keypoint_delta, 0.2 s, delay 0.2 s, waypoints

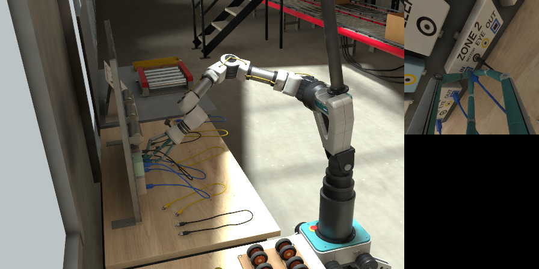R -304 895 1667, -80 58 -16, 56 82 14, 9, tips 0 -7 198, 12 5 199, -11 5 199. Base. Camera 986, -3 43 90, 100 7 0

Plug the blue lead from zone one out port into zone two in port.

R493500500506507501496493498t500503499i482495494m518496494 B500500500
